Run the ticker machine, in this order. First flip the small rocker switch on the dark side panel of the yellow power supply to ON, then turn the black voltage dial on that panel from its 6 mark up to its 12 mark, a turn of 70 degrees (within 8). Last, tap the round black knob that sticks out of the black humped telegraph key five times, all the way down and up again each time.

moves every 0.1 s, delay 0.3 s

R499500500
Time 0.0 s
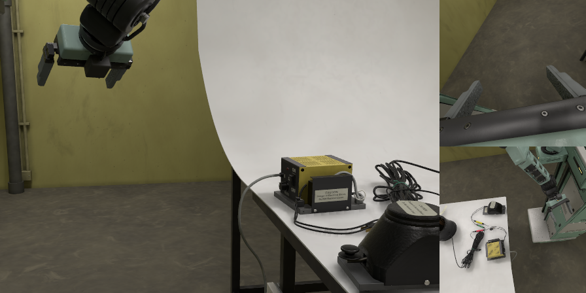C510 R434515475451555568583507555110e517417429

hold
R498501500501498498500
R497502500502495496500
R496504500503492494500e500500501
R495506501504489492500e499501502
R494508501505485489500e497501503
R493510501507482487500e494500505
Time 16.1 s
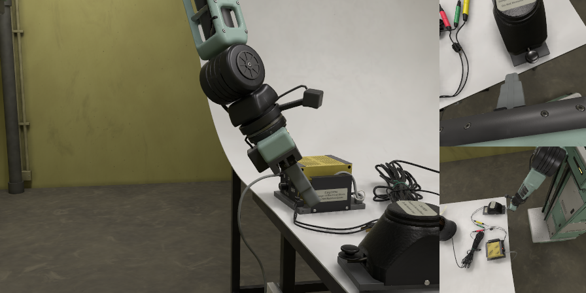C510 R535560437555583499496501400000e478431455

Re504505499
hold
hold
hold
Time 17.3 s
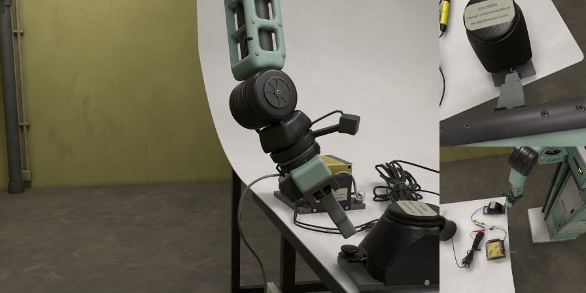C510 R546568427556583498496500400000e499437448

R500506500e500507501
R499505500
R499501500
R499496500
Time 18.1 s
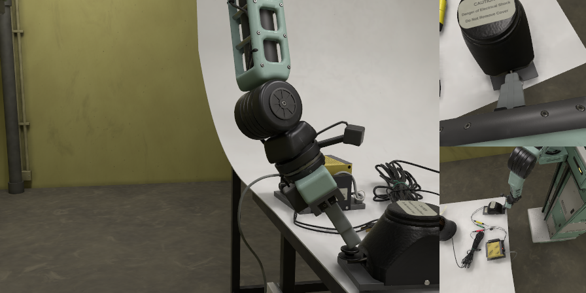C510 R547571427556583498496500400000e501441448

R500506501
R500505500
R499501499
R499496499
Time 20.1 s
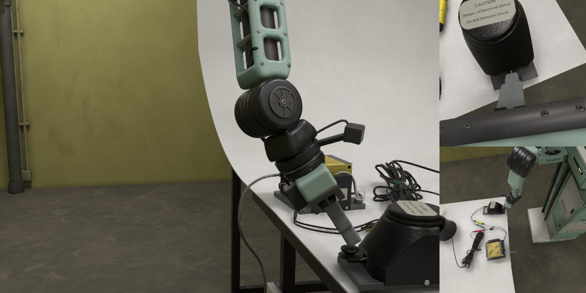C510 R548571427556583498496500400000e501440447

R499494500
R499493500
R499498500
R499503500
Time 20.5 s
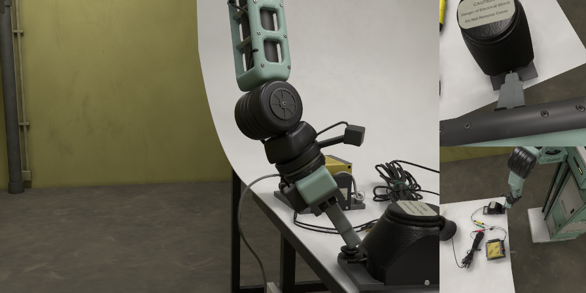C510 R548571427556583498496500400000e501441448

R499506500
R500505500
R500501500
R500496500
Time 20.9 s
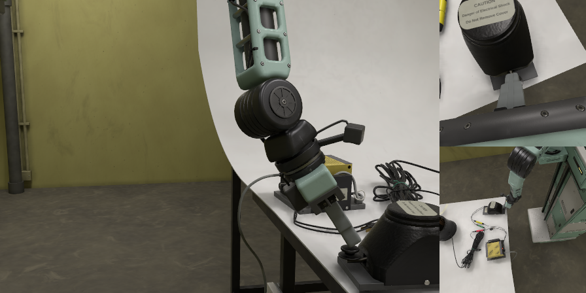C510 R547571427556583498496500400000e501440448

R500493500
R499493500
R499495500
hold
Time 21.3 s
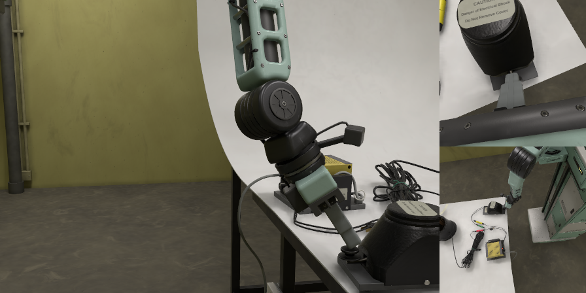C510 R548571427556583498496500400000e501441447

hold
hold
R496486500500500500540
R492471500500500500540
R487461500500500500540e485462499
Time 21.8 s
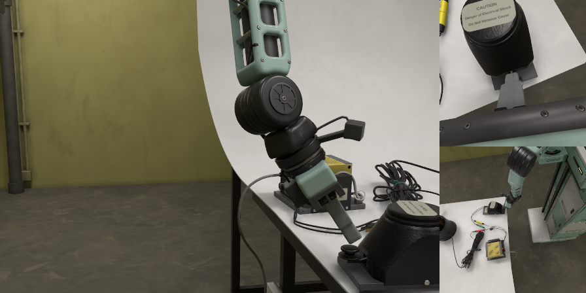C510 R547569427556583498496500400000e501439447

R483459500500500500540e478460500
R479459501500500500540
R478463501500500500540
R479468500500500500540
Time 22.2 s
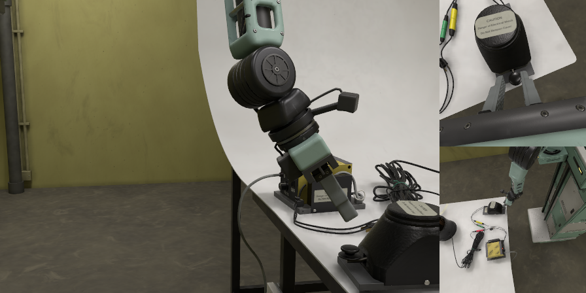C510 R544558427556583498497500400040e498429447

R482475500500500500530
R489485500
hold
hold
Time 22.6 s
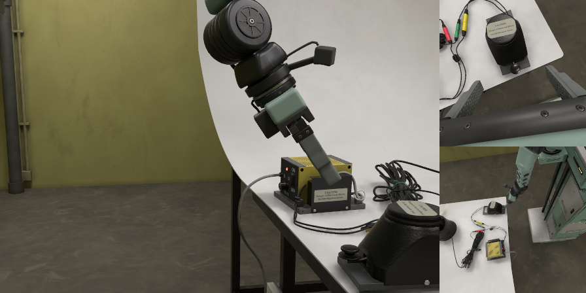C510 R535543427555583498497500400110e489413445

hold
hold
hold
hold
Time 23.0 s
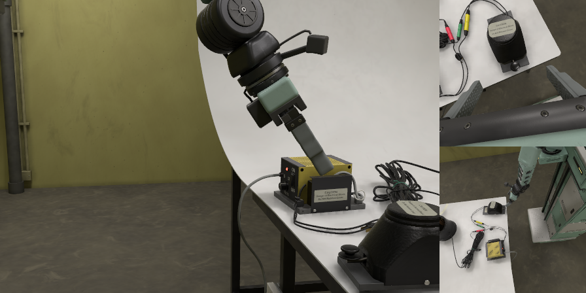C510 R534541427555583498497500400110e486409445

hold
hold
hold
hold
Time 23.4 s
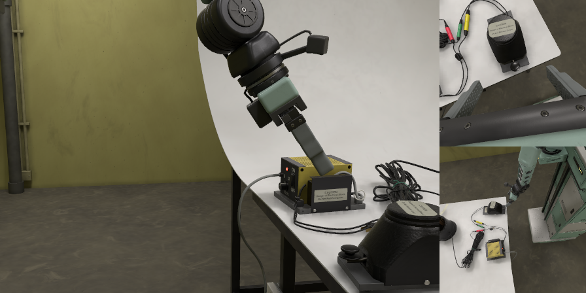C510 R534541427555583498497500400110e486410445

hold
hold
hold
hold
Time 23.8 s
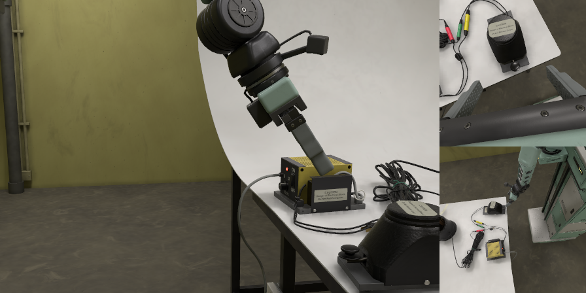C510 R534541427555583498497500400110e486410445

done
